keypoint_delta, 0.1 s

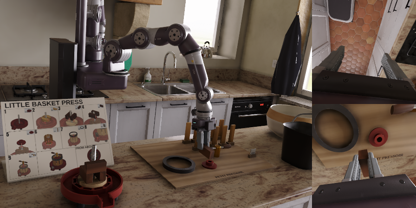R 254 504 1277, 10 99 -9, 85 -4 52, 23. L -355 271 2092, 0 100 0, -50 0 87, 94. Base. Camera 623, 2 26 97, 100 -10 0

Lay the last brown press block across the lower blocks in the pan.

R461484476509499515473501485 L500500500 B500500500
